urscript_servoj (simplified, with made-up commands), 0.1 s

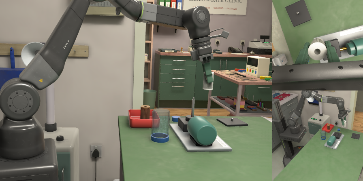R joints -6 41 56 -7 69 -152, 717 -21 189, 25 -9 -96, -35 -94 0, 35. Torso joints 412. Camera 136 -1023 352, 28 94 -19, 96 -28 3
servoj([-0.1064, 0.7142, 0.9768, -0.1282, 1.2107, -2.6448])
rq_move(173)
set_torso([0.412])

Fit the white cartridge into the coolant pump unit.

servoj([-0.0846, 0.6169, 1.1365, -0.1312, 1.1562, -2.6312])
rq_move(184)
